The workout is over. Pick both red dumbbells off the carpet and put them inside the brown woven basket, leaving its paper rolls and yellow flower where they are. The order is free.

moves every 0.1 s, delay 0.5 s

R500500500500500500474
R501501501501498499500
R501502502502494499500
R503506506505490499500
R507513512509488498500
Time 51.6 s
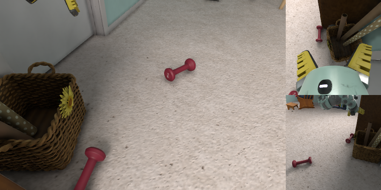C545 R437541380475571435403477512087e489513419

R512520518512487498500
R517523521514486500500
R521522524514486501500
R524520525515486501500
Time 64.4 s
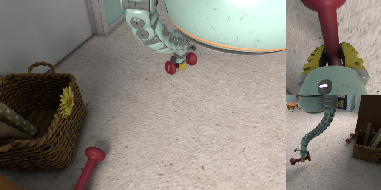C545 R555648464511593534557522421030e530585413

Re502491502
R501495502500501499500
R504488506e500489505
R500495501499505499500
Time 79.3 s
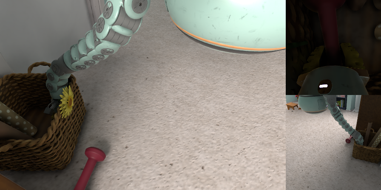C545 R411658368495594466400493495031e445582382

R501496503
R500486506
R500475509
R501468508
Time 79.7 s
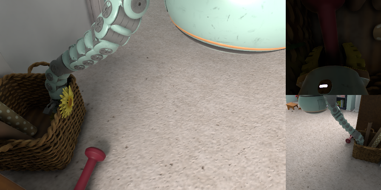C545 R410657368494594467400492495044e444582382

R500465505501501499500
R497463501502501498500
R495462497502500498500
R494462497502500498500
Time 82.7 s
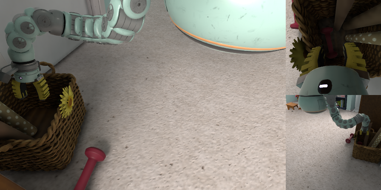C545 R407603355490596475401489499048e444559392

R515491463504505511500
R524494457502505510500
R532497457500505507500
R537501461498504502500
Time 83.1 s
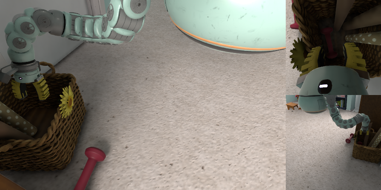C545 R407602354489596475401488499048e444559392

R539505465496503499500e511509478
R537509472496503497500
R535512476497503496513
R537517477498503496500e525527477
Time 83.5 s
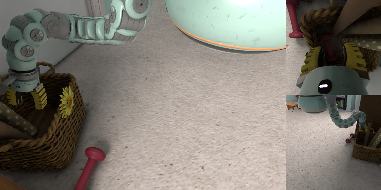C545 R412599341474595481403474504048e447559385

R541523476498503497500e537536472
R544530477500504498500e545537471
R543534480503504500500e548532473
R538538484504505502500e549529476
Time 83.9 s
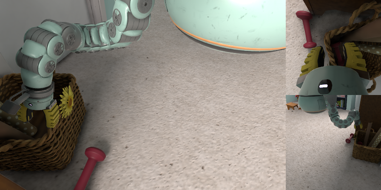C545 R428600326472593478404473510048e451562375

R531541487505505504500e549525480
R523541492505504505500e543521485
R516536494504503505500e535516488
R509528496503502504500e523511493
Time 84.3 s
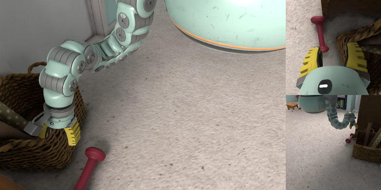C545 R443609316474594477404478516062e464575365

R504522498e514507496
R499512499e507504499
hold
R498499500499500501500
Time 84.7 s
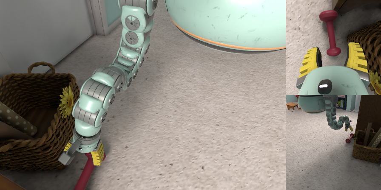C545 R457625311470594485406473521062e483585356

hold
hold
R494508501500501500500
R487517501e500504495
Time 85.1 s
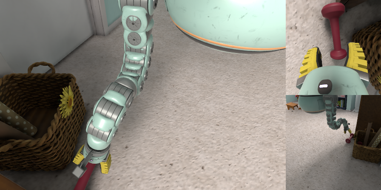C545 R459635310467594488407470522062e490589354

R482528500e501506491
R483533497500501500500e500506487
R485534495e497505486
R487531495499500500500e494504486
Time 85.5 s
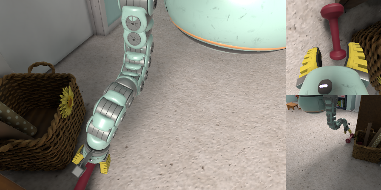C545 R459634310466593488407469522062e491589354

R490526496
R492521497
R493516498
R495514500
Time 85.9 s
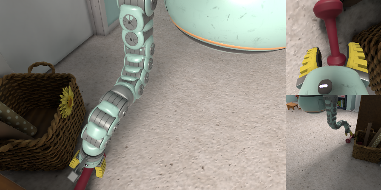C545 R453645310466593489408469523062e490591351

R497508499
hold
hold
R501500501500500500460
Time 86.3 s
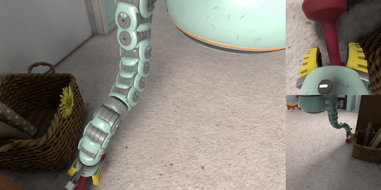C545 R449656308466593489408469524062e487592346

R500500501500500500460
R500500500500500500460
hold
hold
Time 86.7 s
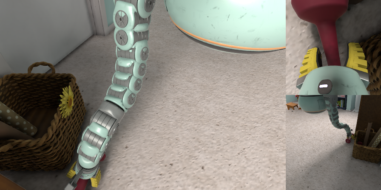C545 R447660308466593489408469524062e484592344

R500500500500499500460
R500500501500500500460
R500501501500500500460
R500500500500500500466
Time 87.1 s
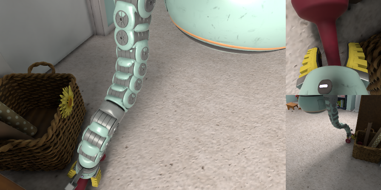C545 R447660308466593489408469524062e485592345

R500500500
R500499500
R500493500
R500484500
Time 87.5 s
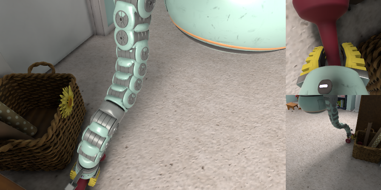C545 R447660308466593488408469523034e485592345

R498475499
R497472497
R497473497
R497478497
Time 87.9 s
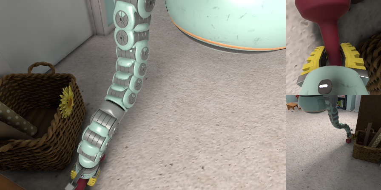C545 R447660308466593488408469523031e485592345

R498486497
hold
hold
R498496499
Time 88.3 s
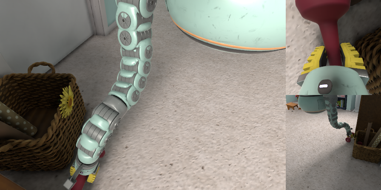C545 R448652309466593489408470523031e487591346

R498494499
R498485499
R498473500500499500500
R497460501
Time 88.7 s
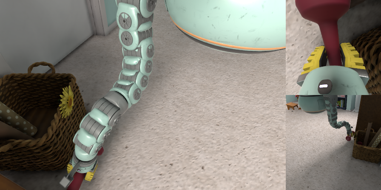C545 R448648308466593489408469523031e488590346

R496451504500499500500
R494445506499498500500
R492442509499497500500e501481496
R489442511e502478490
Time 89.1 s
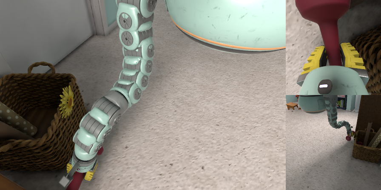C545 R448646308466593489408469523031e489590346

R486443513499498500500e500475485
R484445515499498501500e498472481
R481447517499498501500e500465475
R478450520500498501500e499456469
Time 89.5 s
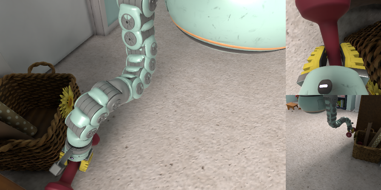C545 R447627310467593487407470522031e490585347

R474451524500498501500e491450468
R469454528502497502500e480451474
R464458532502497502500e470453482
R461465535502497503500e466455491
